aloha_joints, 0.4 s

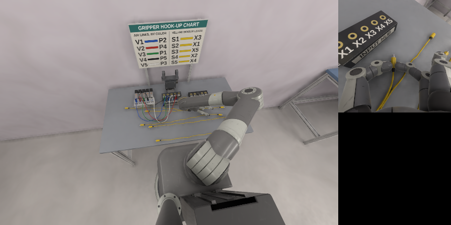R joints 55 88 53 113 73 -107 69, 578 -215 863, 32 -65 -69, -81 -57 16, 5, tips 0 -18 159, 30 108 170, 0 11 161, -30 112 167. Torso joints 909. Base. Camera 7 147 1762, 51 -8 -86, -15 -99 0
[0.964, 1.544, 0.928, 1.981, 1.278, -1.870, 1.207, 0.03, 0.000, -0.018, 0.159, 0.030, 0.108, 0.170, 0.000, 0.011, 0.161, -0.030, 0.112, 0.167, 0.909, 0.000, 0.000, 0.000]

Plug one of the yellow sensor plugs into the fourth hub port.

[0.981, 1.548, 0.922, 1.992, 1.237, -1.850, 1.217, 0.16, 0.000, -0.026, 0.159, 0.030, 0.120, 0.161, 0.000, 0.024, 0.160, -0.030, 0.125, 0.156, 0.909, 0.000, 0.000, 0.000]
